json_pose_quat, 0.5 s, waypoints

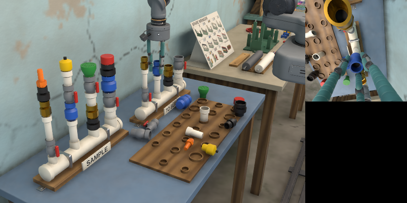R 675 -20 971, 1 0 -100, 86 51 1, 41. Base. Camera -55 1245 1504, 46 -78 -43, -86 -51 0
{"arm": {"position": [0.675, -0.020, 0.971], "rotation": [0.005, 0.497, 0.868, 0.003], "gripper": 0.041}, "base": [0.000, 0.000, 0.000]}

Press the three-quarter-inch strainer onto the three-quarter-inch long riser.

{"arm": {"position": [0.675, -0.020, 0.967], "rotation": [0.005, 0.496, 0.868, 0.002], "gripper": 0.032}}
